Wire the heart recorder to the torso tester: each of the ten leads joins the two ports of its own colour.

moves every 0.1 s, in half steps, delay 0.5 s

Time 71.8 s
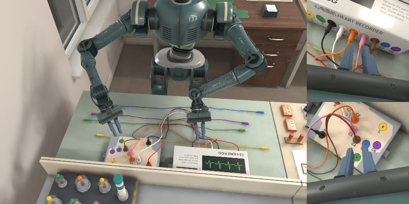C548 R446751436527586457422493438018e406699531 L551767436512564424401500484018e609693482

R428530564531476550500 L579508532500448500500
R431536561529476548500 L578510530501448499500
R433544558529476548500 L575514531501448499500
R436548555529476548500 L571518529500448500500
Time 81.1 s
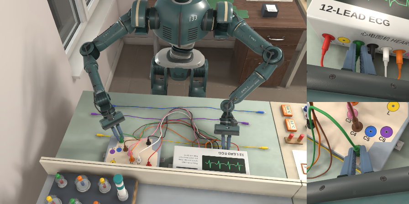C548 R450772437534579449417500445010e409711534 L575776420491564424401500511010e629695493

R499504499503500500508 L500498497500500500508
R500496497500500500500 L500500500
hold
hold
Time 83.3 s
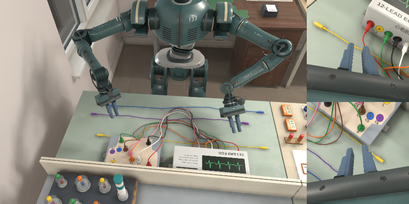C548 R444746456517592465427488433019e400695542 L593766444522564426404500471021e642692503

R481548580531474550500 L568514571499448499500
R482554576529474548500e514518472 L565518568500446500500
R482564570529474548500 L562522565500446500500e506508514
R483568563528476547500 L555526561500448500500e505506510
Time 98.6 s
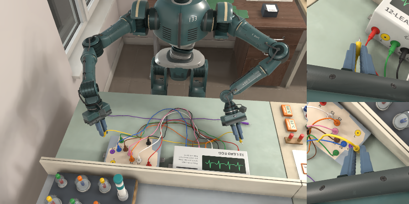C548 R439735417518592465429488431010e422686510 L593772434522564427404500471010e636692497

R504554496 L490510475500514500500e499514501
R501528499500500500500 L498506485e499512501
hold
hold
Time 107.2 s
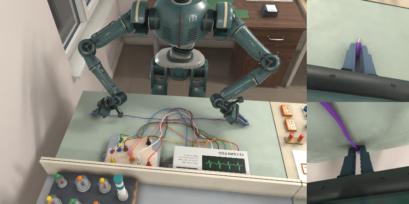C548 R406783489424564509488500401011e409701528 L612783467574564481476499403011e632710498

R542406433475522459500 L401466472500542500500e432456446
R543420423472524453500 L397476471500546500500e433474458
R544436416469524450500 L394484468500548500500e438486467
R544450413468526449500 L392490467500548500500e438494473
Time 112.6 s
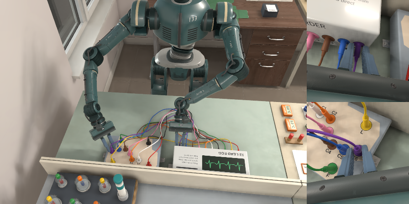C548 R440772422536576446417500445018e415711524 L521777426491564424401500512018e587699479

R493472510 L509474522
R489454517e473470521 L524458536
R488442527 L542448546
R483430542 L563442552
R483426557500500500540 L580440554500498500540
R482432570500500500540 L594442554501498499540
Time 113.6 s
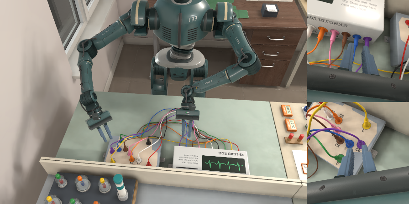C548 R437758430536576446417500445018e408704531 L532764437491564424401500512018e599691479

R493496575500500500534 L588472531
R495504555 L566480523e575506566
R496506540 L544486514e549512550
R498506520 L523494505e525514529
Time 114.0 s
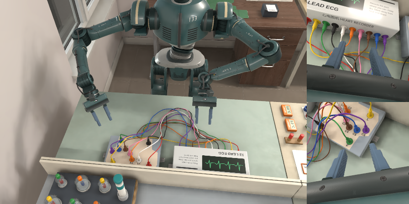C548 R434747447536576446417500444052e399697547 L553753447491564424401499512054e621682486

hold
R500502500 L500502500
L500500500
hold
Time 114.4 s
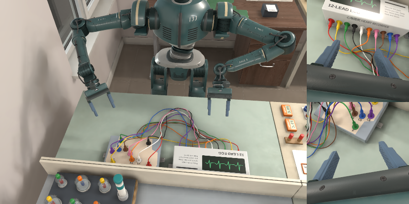C548 R432746461536576446417500445088e395692562 L569747453491564424401499512076e641681501

hold
hold
hold
hold
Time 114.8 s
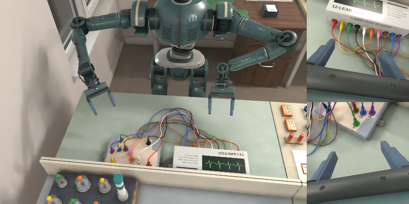C548 R432746463536576446417500445090e395691564 L570747454491564424401500512090e644683505

hold
hold
hold
hold
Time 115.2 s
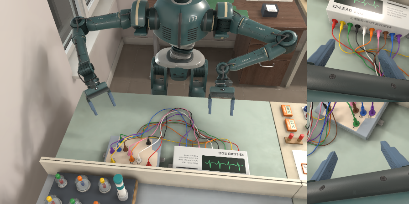C548 R432746463536576446417500445090e395691564 L571747454491564424401500512090e644683505

hold
hold
hold
hold
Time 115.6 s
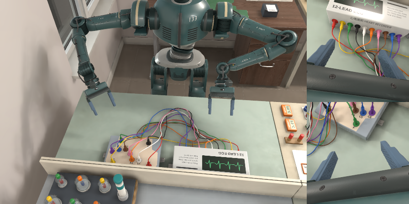C548 R432746463536576446417500445090e395691564 L571747454491564424401500512090e644683505

done
